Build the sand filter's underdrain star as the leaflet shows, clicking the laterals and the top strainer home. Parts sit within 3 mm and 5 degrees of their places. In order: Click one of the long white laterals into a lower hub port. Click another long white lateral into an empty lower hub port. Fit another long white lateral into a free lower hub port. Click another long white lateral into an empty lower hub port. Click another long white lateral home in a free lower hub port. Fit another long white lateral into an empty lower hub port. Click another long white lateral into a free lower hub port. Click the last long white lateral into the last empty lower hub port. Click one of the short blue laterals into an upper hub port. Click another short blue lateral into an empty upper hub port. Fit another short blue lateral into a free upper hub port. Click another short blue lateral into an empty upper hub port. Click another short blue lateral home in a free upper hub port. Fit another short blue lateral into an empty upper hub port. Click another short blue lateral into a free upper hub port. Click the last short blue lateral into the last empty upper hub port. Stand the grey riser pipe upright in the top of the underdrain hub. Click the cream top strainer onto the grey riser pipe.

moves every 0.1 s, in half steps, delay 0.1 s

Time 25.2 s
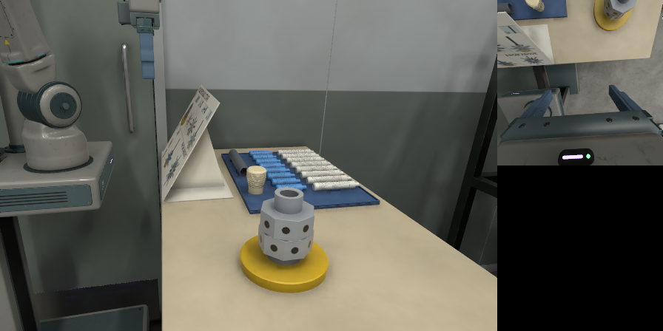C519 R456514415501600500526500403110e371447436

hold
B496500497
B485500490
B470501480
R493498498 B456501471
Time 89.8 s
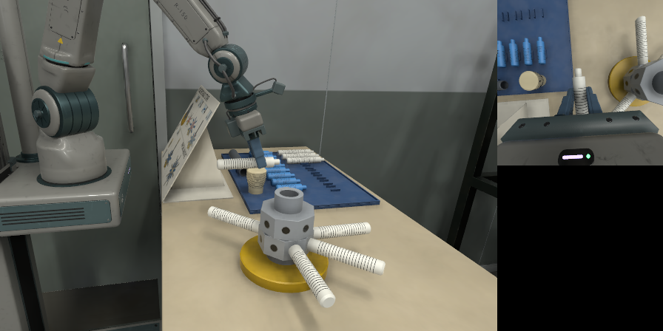C519 R511562431534594508524500403023e428448431

R428508392
R437520390500500500500
R451540389
R466554389
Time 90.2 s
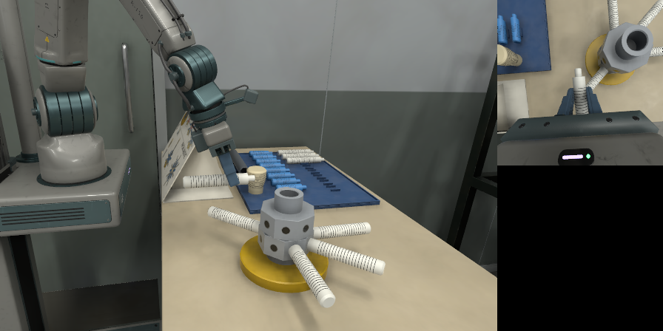C519 R498564410534594508523500403023e420447425

R484564397
R498566412
R512558435
R519546459
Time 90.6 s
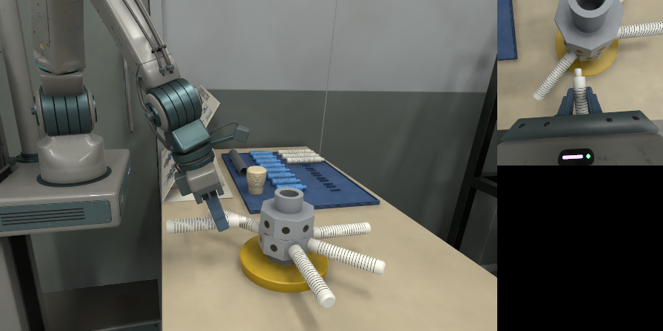C519 R495578387533594508524500403023e424454407

R521528482
R519512496
R513502501
R507500502
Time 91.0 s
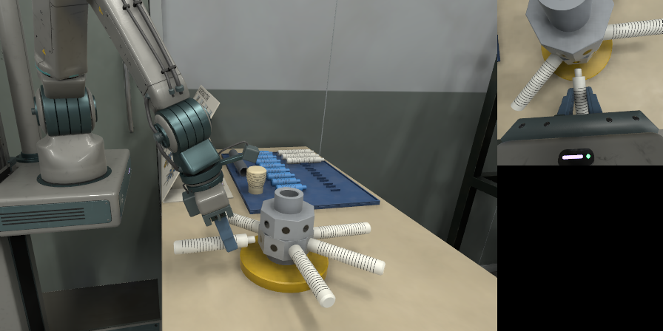C519 R499584383533594508524500403023e429460400

R503500500
hold
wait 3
R501500502
R504500502
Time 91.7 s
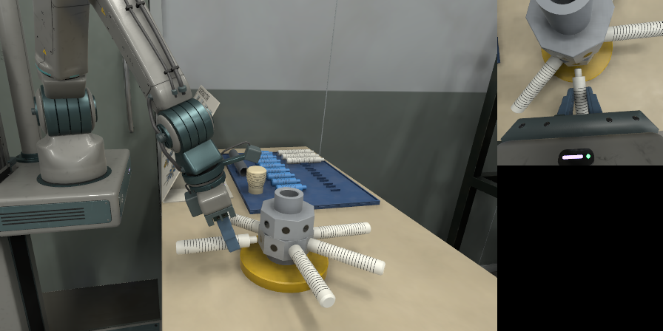C519 R500584383533594508523500403023e430460400

R507500502
R510500503
R511500505
R511500505
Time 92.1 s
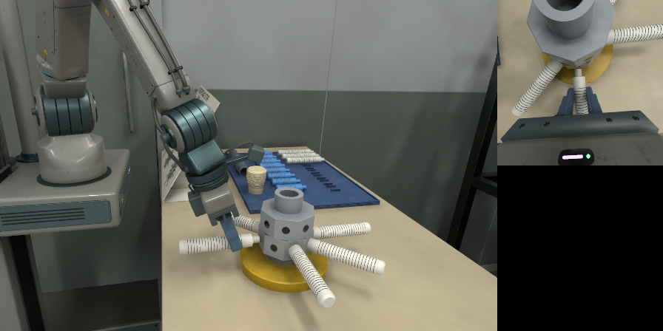C519 R501584384533594508524500403023e431460400

R511500502
R511500502
R512500503
R512500503
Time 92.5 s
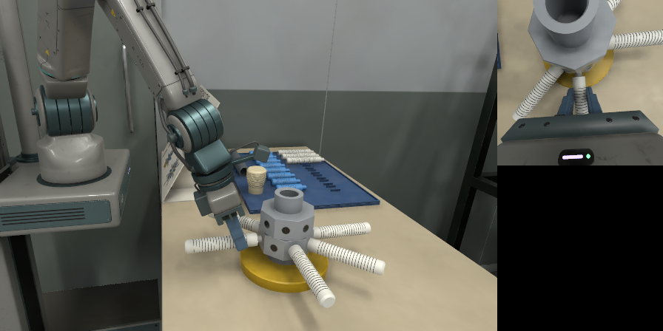C519 R504584384533594508523500403023e432461400

R512500503
R511500502
R511500502
R515500504
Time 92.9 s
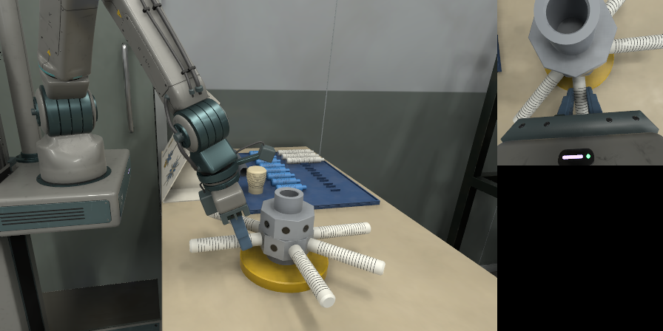C519 R505584385533594508523500403023e434461401

R521500505
R524500505
R502502499500500500500 B500500500
R502502499499500498500
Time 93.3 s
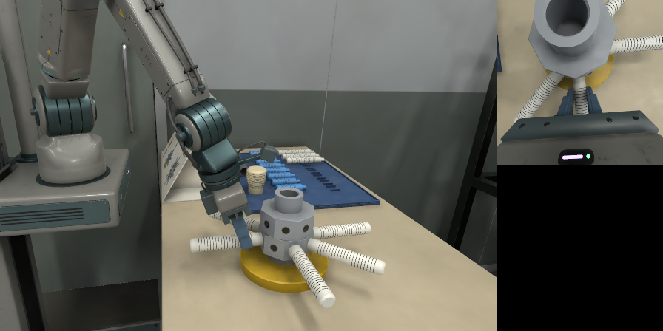C519 R505584385532594508523500403023e435461401

hold
hold
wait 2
R499500498
R494500499
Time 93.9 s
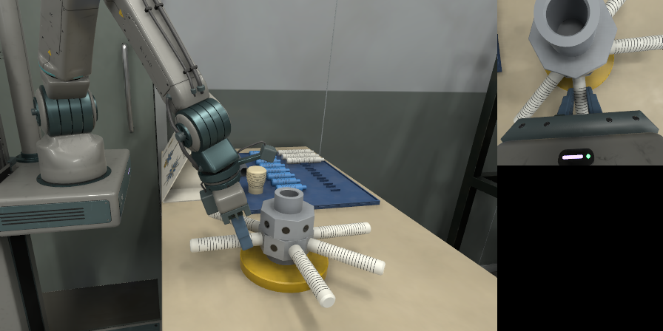C519 R505584385532594508523500403023e434461401

hold
hold
R500498500
hold
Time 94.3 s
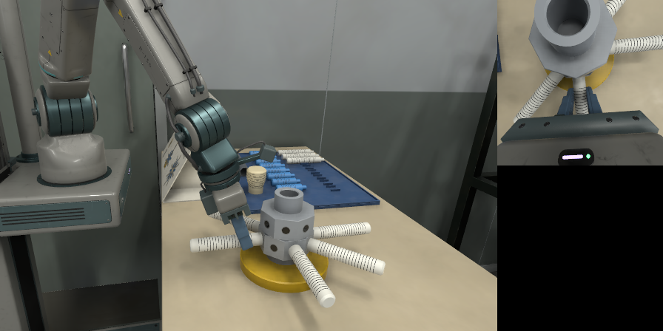C519 R505584385533594508523500403023e434461401

hold
hold
R500500500
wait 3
R500500500500500500515
hold
